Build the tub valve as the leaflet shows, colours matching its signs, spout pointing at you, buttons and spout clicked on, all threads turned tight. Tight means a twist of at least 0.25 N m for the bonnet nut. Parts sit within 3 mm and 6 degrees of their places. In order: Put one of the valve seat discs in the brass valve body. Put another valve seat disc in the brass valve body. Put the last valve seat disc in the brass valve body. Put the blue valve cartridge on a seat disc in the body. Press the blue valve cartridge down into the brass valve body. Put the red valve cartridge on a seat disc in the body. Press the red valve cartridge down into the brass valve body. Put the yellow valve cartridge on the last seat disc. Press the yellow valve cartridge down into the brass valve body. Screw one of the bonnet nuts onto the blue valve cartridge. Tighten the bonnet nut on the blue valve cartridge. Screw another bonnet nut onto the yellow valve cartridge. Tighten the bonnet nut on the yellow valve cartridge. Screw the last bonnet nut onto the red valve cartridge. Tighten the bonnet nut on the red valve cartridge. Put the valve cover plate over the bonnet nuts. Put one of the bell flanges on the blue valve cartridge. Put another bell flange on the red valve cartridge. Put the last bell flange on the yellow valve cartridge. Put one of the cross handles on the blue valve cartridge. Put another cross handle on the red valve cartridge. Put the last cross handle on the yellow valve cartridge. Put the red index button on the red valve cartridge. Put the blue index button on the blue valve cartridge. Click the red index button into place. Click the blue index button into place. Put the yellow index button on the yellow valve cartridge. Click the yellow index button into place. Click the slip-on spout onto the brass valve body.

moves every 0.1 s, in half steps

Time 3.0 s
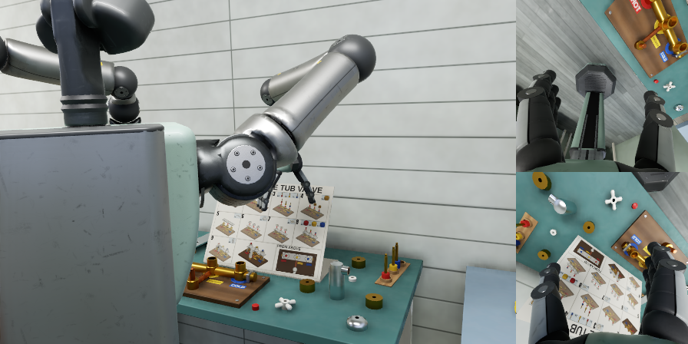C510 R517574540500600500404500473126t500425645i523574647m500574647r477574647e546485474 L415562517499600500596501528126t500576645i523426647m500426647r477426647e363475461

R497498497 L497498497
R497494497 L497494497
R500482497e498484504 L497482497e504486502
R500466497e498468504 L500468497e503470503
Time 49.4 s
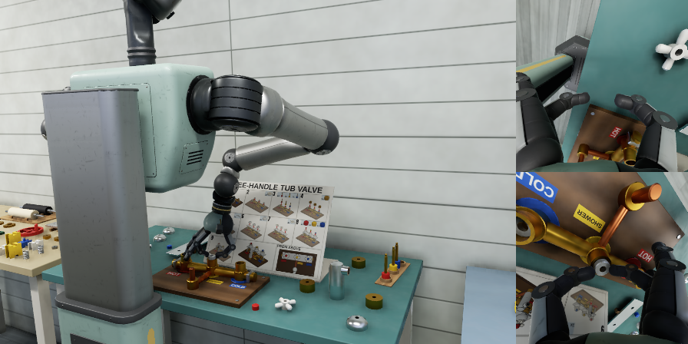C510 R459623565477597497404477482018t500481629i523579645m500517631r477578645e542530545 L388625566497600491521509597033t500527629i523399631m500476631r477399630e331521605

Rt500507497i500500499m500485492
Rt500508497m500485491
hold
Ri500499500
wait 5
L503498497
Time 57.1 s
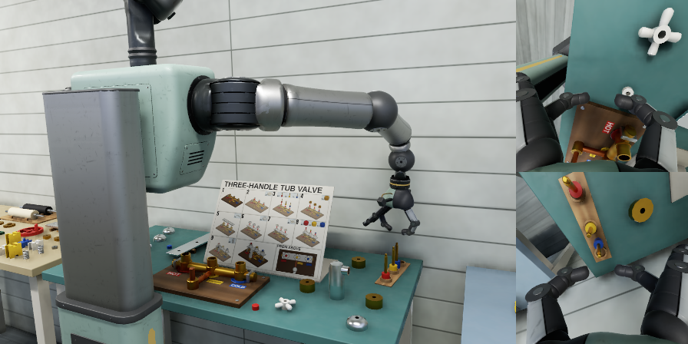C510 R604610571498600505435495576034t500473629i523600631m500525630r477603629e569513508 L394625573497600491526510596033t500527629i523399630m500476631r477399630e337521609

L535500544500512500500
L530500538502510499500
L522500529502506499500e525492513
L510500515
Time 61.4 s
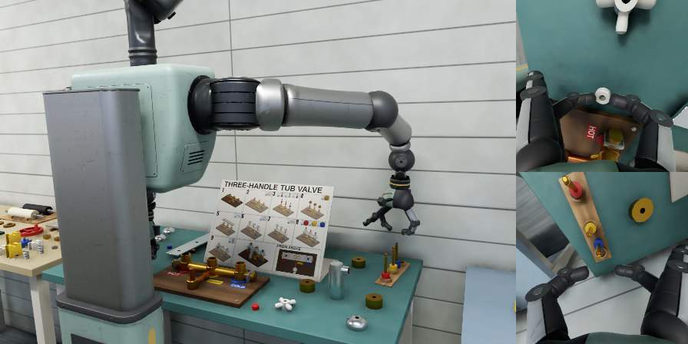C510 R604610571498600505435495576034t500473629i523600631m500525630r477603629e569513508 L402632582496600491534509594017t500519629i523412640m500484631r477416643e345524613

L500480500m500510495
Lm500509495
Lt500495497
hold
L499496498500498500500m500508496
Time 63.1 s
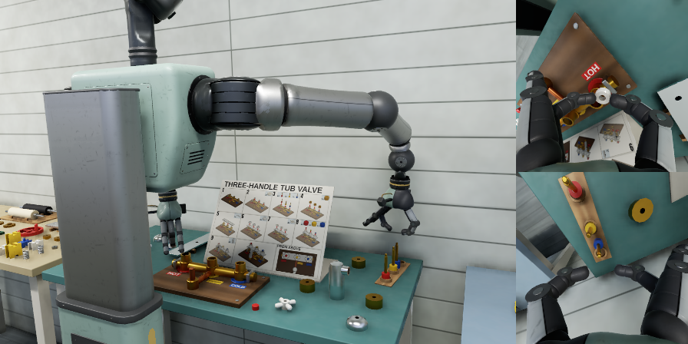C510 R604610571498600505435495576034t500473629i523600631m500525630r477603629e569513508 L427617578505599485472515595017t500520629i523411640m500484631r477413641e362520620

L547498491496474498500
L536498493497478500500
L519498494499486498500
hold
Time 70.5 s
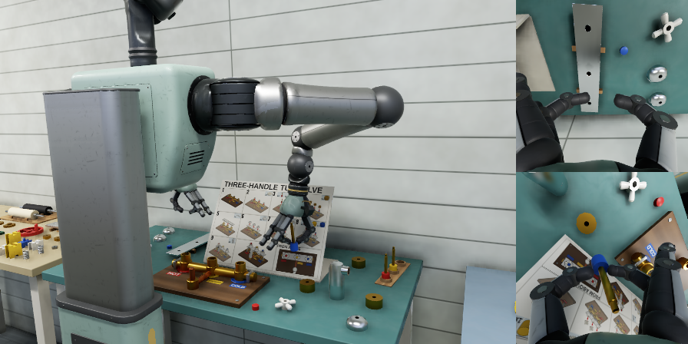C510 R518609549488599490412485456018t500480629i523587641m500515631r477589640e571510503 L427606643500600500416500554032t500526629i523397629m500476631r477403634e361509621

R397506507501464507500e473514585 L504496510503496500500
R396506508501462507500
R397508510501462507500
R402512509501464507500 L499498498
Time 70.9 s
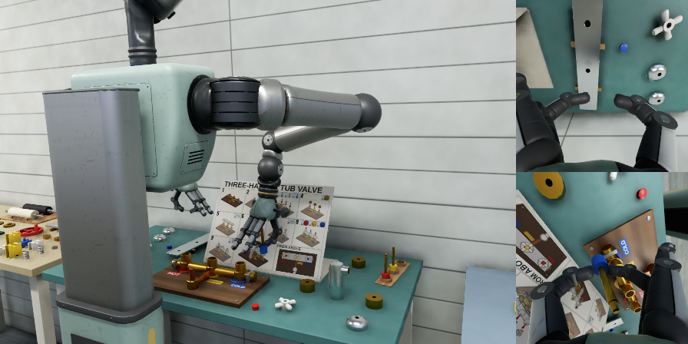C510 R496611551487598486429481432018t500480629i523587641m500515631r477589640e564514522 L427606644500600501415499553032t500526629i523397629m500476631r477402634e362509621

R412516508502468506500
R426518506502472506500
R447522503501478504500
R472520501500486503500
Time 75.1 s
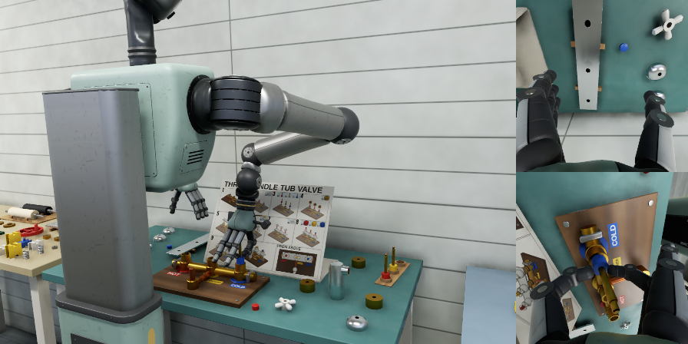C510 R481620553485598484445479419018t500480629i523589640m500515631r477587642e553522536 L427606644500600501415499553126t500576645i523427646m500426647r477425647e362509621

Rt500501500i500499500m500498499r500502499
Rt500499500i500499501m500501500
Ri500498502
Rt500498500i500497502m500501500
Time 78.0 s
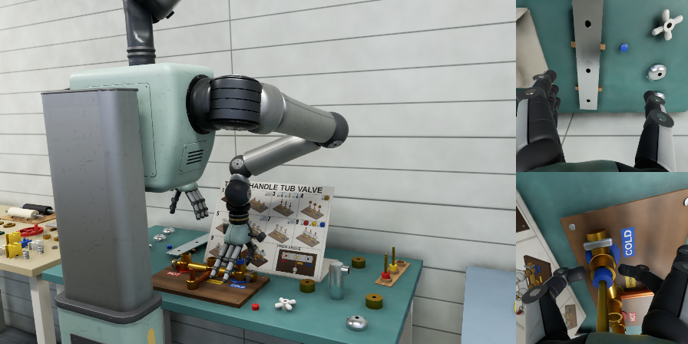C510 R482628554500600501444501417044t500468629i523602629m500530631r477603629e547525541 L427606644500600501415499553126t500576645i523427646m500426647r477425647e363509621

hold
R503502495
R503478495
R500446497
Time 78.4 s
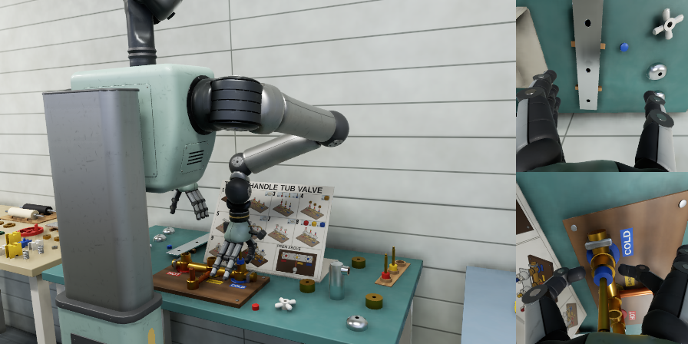C510 R482625553500600501443501418044t500468629i523602629m500530631r477603629e547524541 L428606644500600501415499553126t500576645i523427646m500426647r477425647e363509621

R499416496t500503500m500498500e503430513
R500398494500498500500t500505500m500495500e502392517
R508394493500496500500t500504500i500499501m500496499r500499501e504384505
R537410494499494498500t500501500i500501500m500499500r500499500e532410467
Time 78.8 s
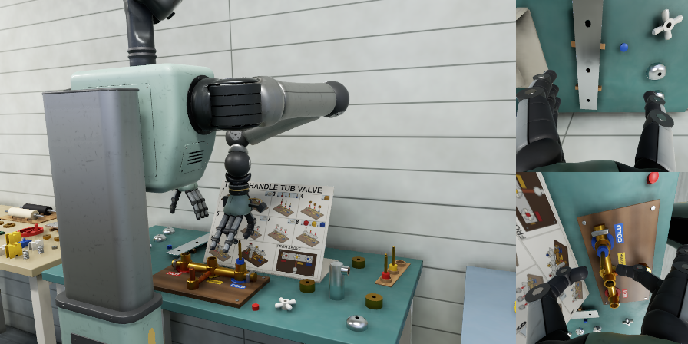C510 R484604553500600501445501417037t500472629i523602630m500526630r477603629e548505544 L427606644500600501415499553126t500576645i523427646m500426647r477425647e362509621

R573432492497492500500m500499500e556436427
R598460491498490501500t500503499i500498501m500494498r500499501
R610482492498488501500t500501500i500499500m500499500r500503498
R614496491497488500500t500501500i500501499m500498500
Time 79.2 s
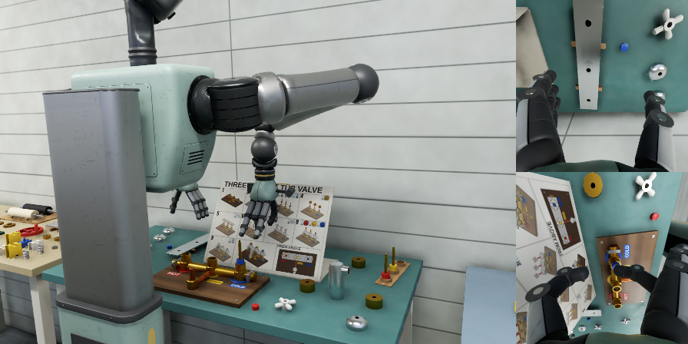C510 R505596552500600499452499412034t500473629i523598633m500524630r477600631e562495524 L428606644500600501415499553126t500576645i523427646m500426647r477425647e363509621

R611500491499488498500t500501500i500502498m500502501
R611508491499490498500e535502403
R610512492499490498500i500504496e526506414
R610514492500488500500i500504496e517508425
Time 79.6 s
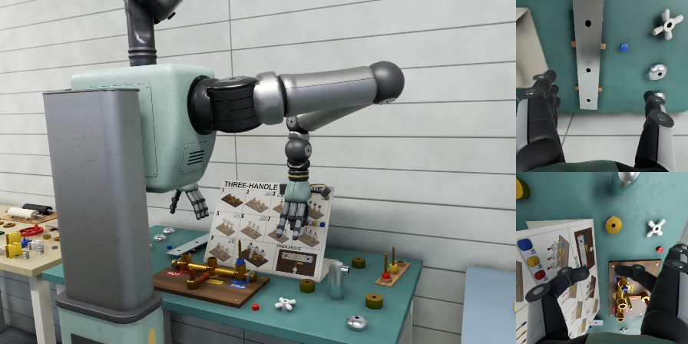C510 R529598550500600498459498409034t500473629i523598633m500525630r477601631e571496502 L428606644500600501415499553126t500576645i523427646m500426647r477425647e362509621

R610516492500488500500i500504496e512514434
R611518494499488498500e511516443
R607518492499488498500i500506494
R607520492499490498500
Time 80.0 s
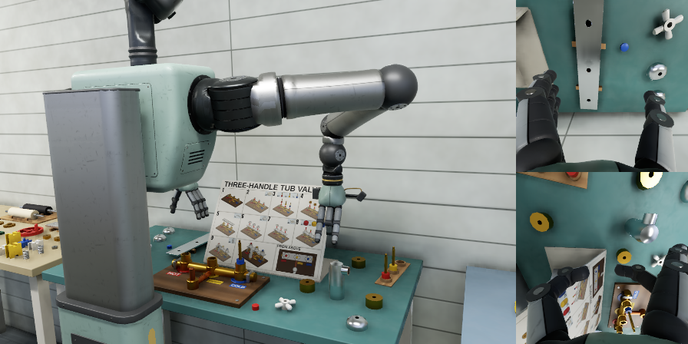C510 R553602549499600497467497406034t500473629i523598633m500525630r477601631e573499489 L428606644500600501415499553126t500576645i523427646m500426647r477425647e362509621

R607522492499490498500
R605522493500488500500i500504496
R604522495502488499500
R593520494500490497500
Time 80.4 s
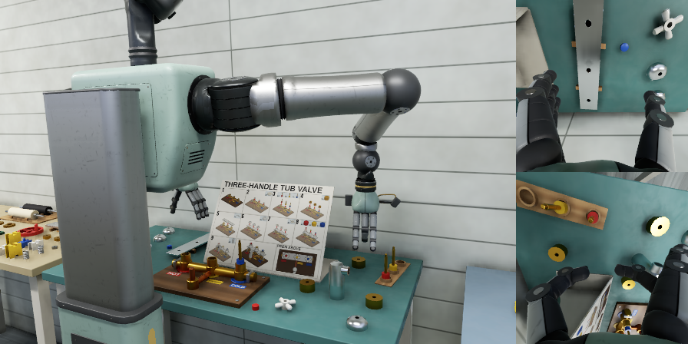C510 R576608548499600496475496403034t500473629i523599633m500525630r477601631e573501485 L428606644500600501415499553126t500576645i523427646m500426647r477425647e363509621

R581518493499492498500e500498518
R564514495499494498500
R546508498502494499500i500504496
R521504497
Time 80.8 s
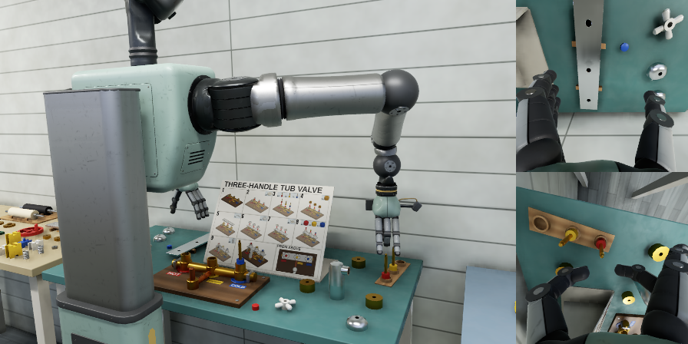C510 R589611547499600496479496402034t500473629i523598633m500525630r477601631e573502488 L428606644500600501415499553126t500576645i523427646m500426647r477425647e363509621

R506500498
R499498498499500498500
Ri500504496
hold
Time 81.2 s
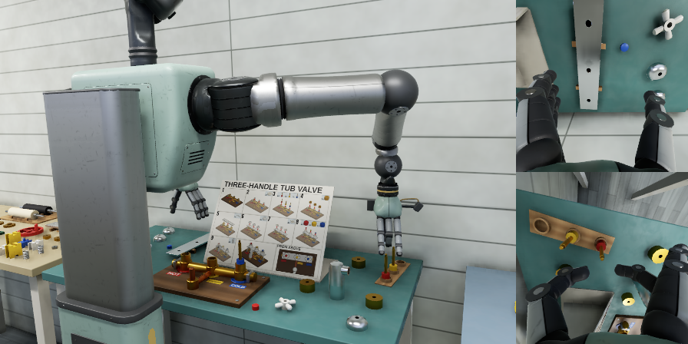C510 R590611547500600496479496402034t500473629i523598633m500525630r477601631e573502488 L428606644500600501415499553126t500576645i523427646m500426647r477425647e362509621

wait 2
Ri500504496
hold
R496496501
hold
Ri500504496
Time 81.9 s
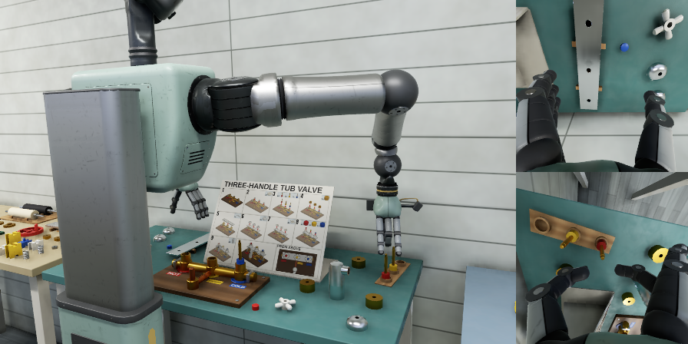C510 R589611548500600496479496402034t500473629i523598634m500525630r477601631e573502488 L428606644500600501415499553126t500576645i523427646m500426647r477425647e362509621

R497498497
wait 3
Ri500504496
hold
hold
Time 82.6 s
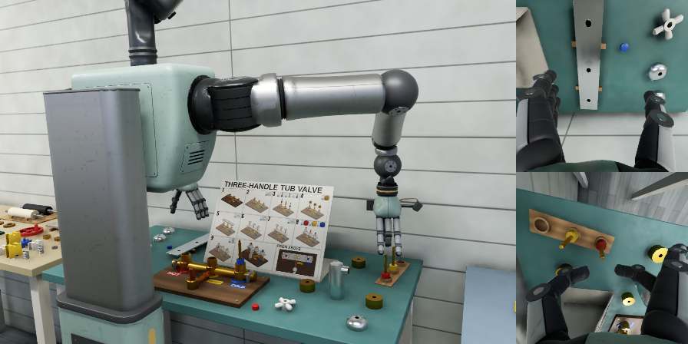C510 R589611548500600496479496402034t500473629i523597634m500525630r477601631e573502488 L428606644500600501415499553126t500576645i523427646m500426647r477425647e362509621

R495514497
R495532494i500504497e501526507
R495548494e499534511
R496556495 Le507494502
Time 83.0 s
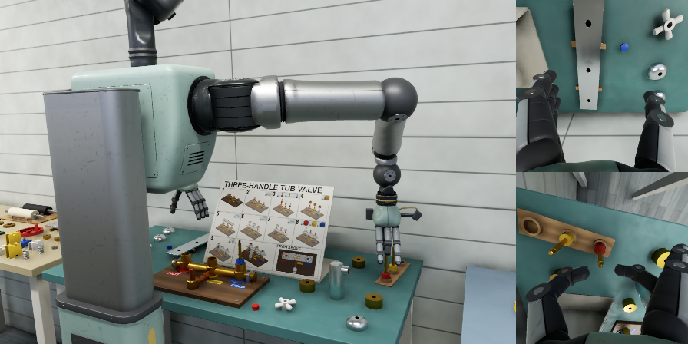C510 R589619547499600495479495402034t500473629i523599633m500525630r477601631e573506489 L428606644500600501415499553126t500576645i523427646m500426647r477425647e362509621

R496558498i500504496
R497558497
R497550497i500504497
R497538500t500502500i500503497m500499500
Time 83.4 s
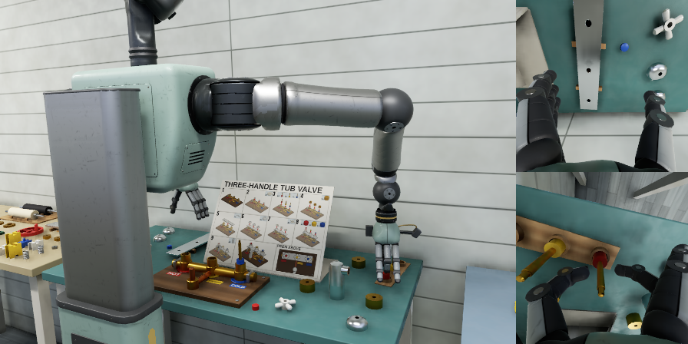C510 R589631547499600495479495402034t500473629i523601631m500525630r477601631e573512493 L428606644500600501415499553126t500576645i523427646m500426647r477425647e363508621

R497526500t500505500i500503497m500495500
R497520500
Rm500495500
R499500498t500503500m500495500
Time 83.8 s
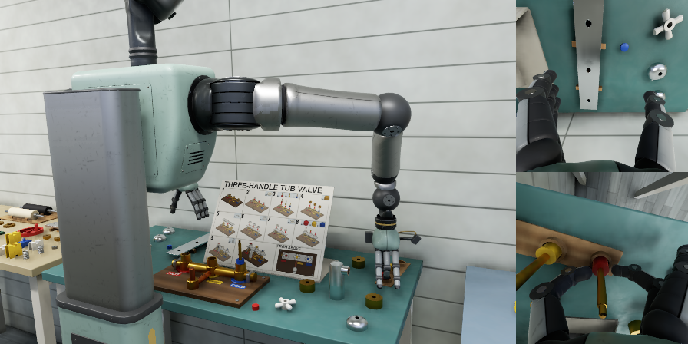C510 R589635547500600495479495402025t500478629i523602629m500520630r477601631e572514495 L428606644500600501415499553126t500576645i523427646m500426647r477425647e363508621

Rm500495500
R499498498500502500500t500503500
Rt500501500m500500501
Rt500501499i500499501m500496498r500501499
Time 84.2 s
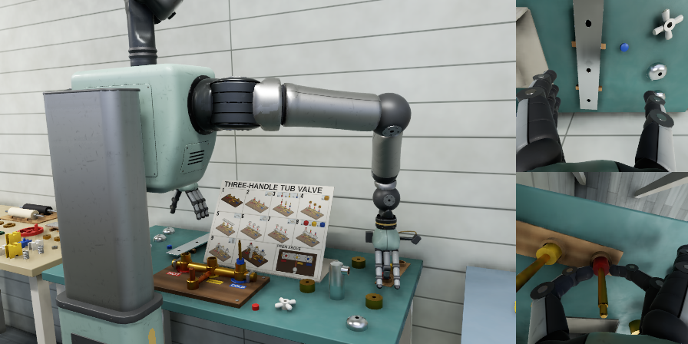C510 R589635547499600495479495402021t500479629i523602629m500517631r477601631e572514495 L428606644500600501415499553126t500576645i523427646m500426647r477425647e363508621

Rt500504497i500495505m500491495r500498502
Rt500507496i500494505m500487493r500495504
Ri500494505r500493506
Rt500508497i500494505m500488495r500493506
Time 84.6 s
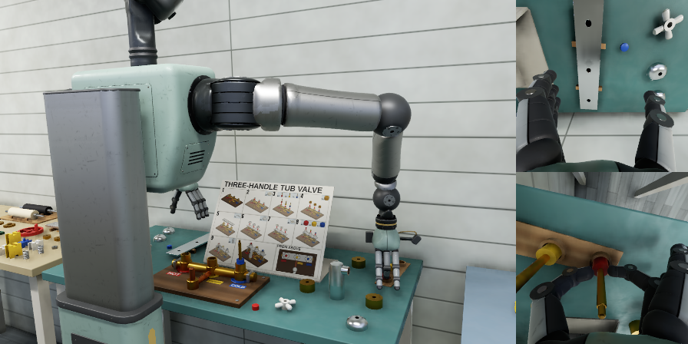C510 R589635547499600495479495402018t500480628i523596634m500515629r477595636e572514495 L428606644500600501415499553126t500576645i523427646m500426647r477425647e363508621

Ri500494505r500493505
Ri500493505
Rm500488494
Rt500507497m500489495
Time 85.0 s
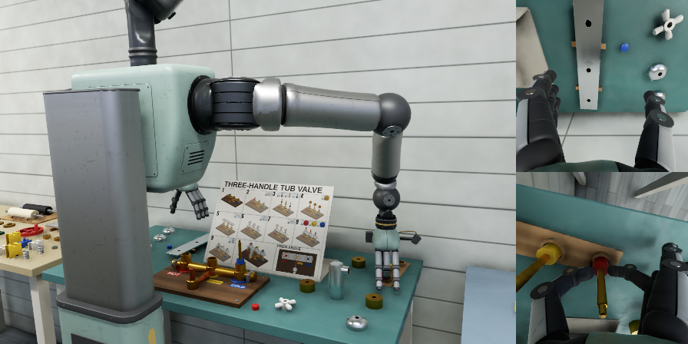C510 R589635547499600495479495402017t500480629i523589640m500515630r477586642e572514495 L428606644500600501415499553126t500576645i523427646m500426647r477425647e363508621

R497492497t500506497i500497502m500490495
R497484497i500496502
R499474498m500491496
R497466500t500505498m500492496
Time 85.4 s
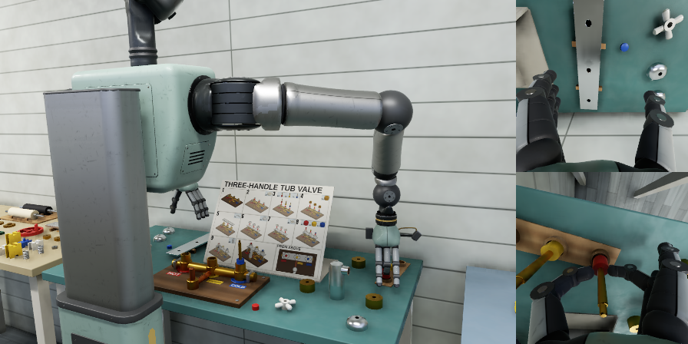C510 R589631547500600496479496402017t500480629i523585642m500515630r477586642e573513494 L428606644500600501415499553126t500576645i523427646m500426647r477425647e363508621

R497464500i500496502
R499466498i500496502
R499478498i500496502
Rt500504498i500497501m500493497
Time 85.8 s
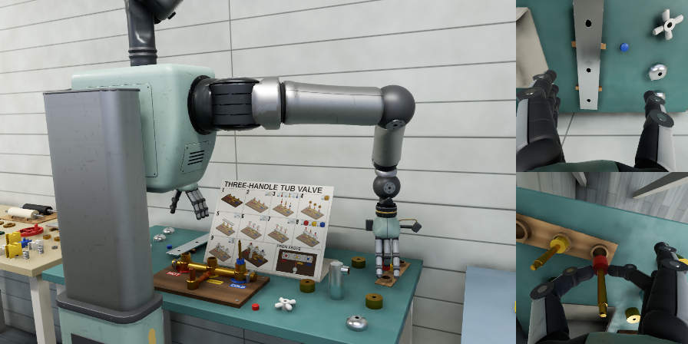C510 R589626547500600495479495402018t500480629i523581644m500515630r477586642e573510491 L428606644500600501415499553126t500576645i523427646m500426647r477425647e363508621

Ri500497501
Ri500497501
R497494500
R496476498
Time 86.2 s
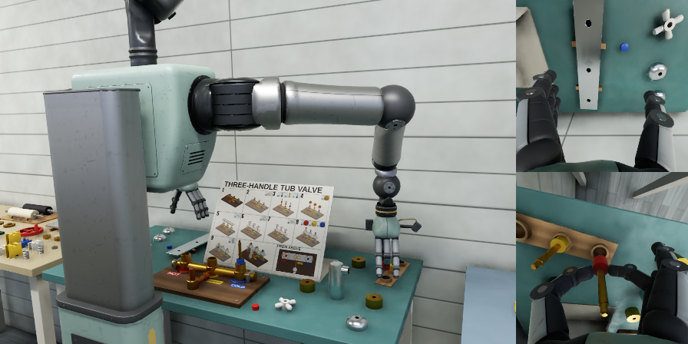C510 R588625547499600495479495402018t500480629i523578645m500515631r477586642e573510491 L428606644500600501415499553126t500576645i523427646m500426647r477425647e363508621

R493456498
R484436500500502500500
R471424504500504500500
R451416508500504500500m500494497
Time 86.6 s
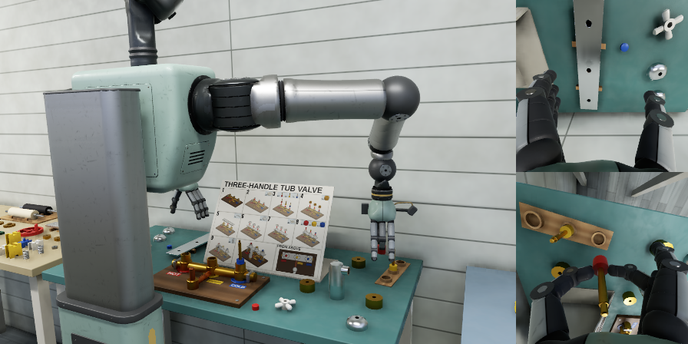C510 R584611547499600496477496403018t500480629i523578645m500515631r477586642e574505487 L428606644500600501415499553126t500576645i523427646m500426647r477425647e363508621

R433418511500504500500
R418430515500504500500e498472504
R407442517500506500500
R399454518
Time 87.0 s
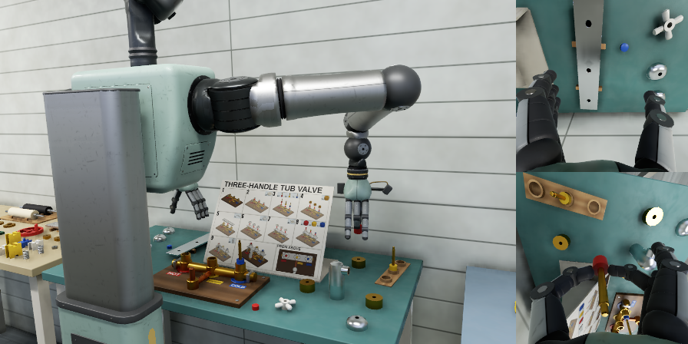C510 R566597551500600497473497404018t500480629i523578645m500515631r477586642e573500485 L428606644500600501415499553126t500576645i523427646m500426647r477425647e363508621

R398466520498504501500e495476544
R395474520498504501500m500493496e493470553
R394478521498504501500e491476560
R392484519500504503500e488480563
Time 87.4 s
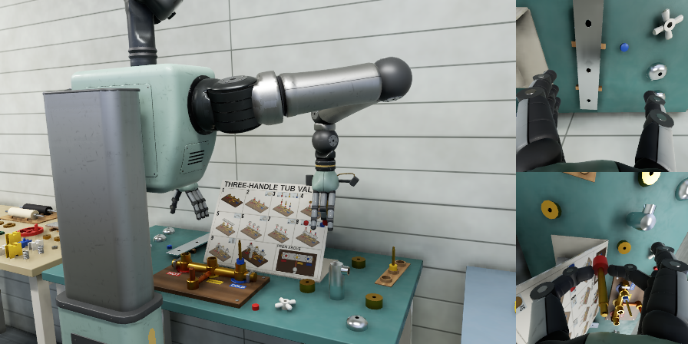C510 R544592555500600496470496405018t500480629i523578645m500515630r477586642e572494494 L428606644500600501415499553126t500576645i523427646m500426647r477425647e363508621

R392490519501504502500e480472575
R392494519500506500500e477476583
R392494519m500492496e471486589
R392498519500504503500e467496587
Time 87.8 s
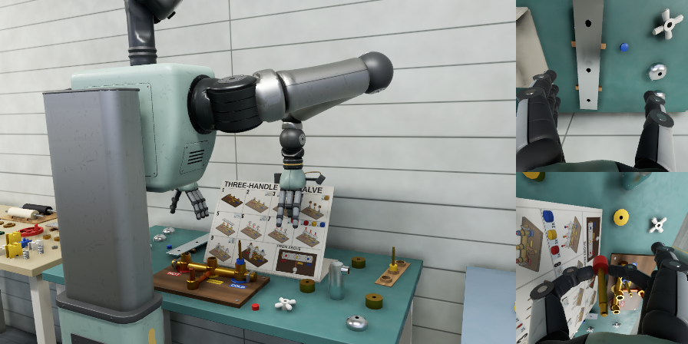C510 R520591559500600496467496406018t500480629i523578645m500515630r477586642e567490511 L428606644500600501415499553126t500576645i523427646m500426647r477425647e363508621

R391500521500504503500e461500589
R392502519500506500500e452502594
R395504520500506500500e445506593
R392506519e438508591
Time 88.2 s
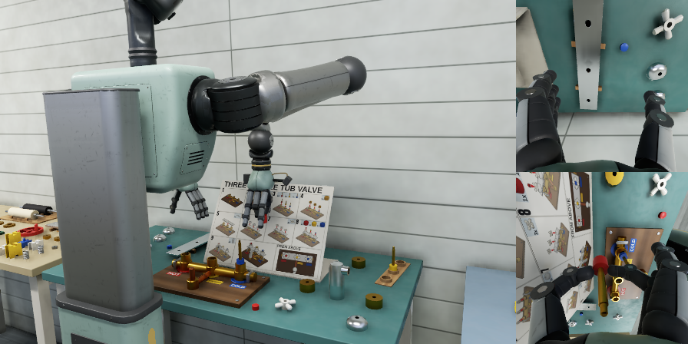C510 R497592564500600496464496407018t500480629i523578645m500515630r477586642e556490532 L427606644500600501415499553126t500576645i523427646m500426647r477425647e363508621

R394508518501504502500
R392508519501504502500
R394512518500504500500
R397514518500504500500
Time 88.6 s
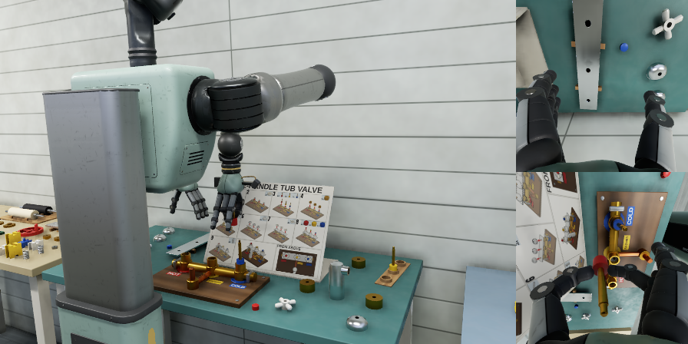C510 R474595569500600496461496408018t500480629i523578645m500515630r477586642e540493550 L427606644500600501415499553126t500576645i523427646m500426647r477425647e363508621

R394518518501506502500
R399524518
R399530518501504502500e410530549
R405538516500506500500e409532542
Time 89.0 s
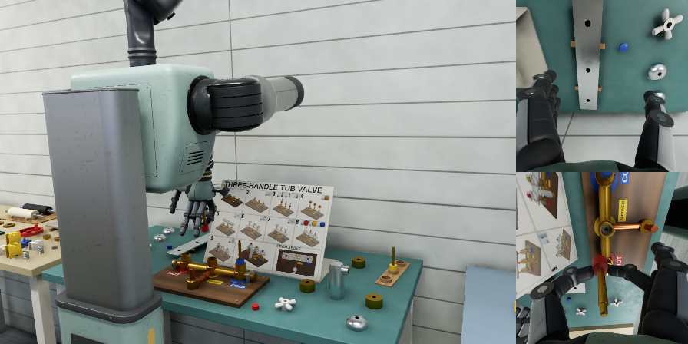C510 R451601573499600496458496410018t500480629i523578645m500515630r477586642e520499563 L427606644500600501415499553126t500576645i523427646m500426647r477425647e363508621

R412546515e413540533
R427556513501504502500
R448558508
R471552504501502502500
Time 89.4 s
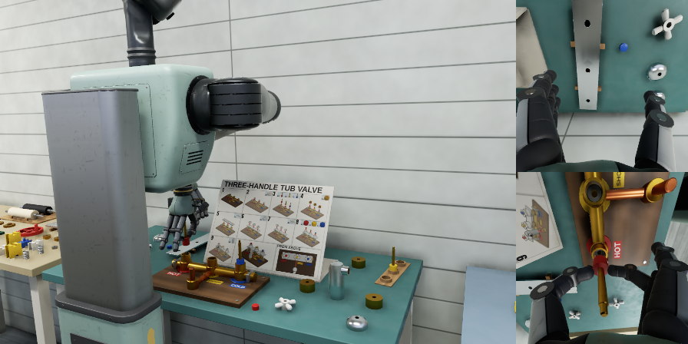C510 R437613576499600496455496411018t500480629i523578645m500515630r477586642e503508568 L427606644500600501415499553126t500576645i523427646m500426647r477425647e363508621

R489542499501502502500e484544500
R497524500e496530498
hold
hold
hold
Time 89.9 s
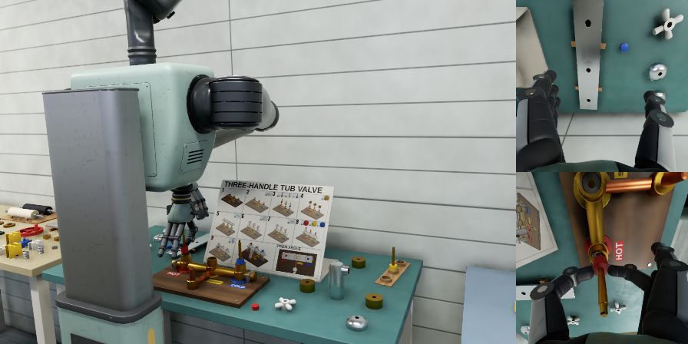C510 R436618576499600496455496411018t500480629i523578645m500515630r477586642e501514568 L428606644500600501415499553126t500576645i523427646m500426647r477425647e363508621

hold
hold
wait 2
R502498496
R503498495
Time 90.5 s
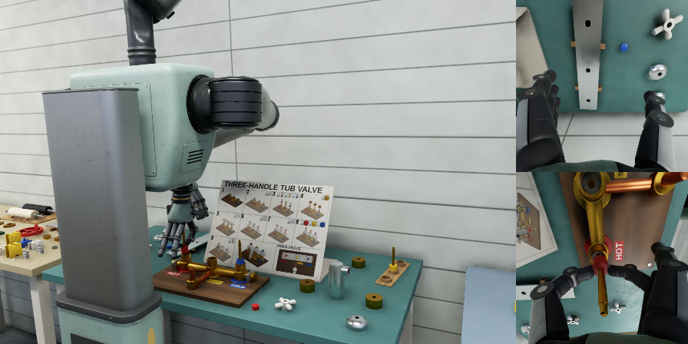C510 R436617576499600497455496411018t500480629i523578645m500515630r477586642e502514568 L427606644500600501415499553126t500576645i523427646m500426647r477425647e363508621

hold
hold
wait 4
R503502500
R504506502497500500500
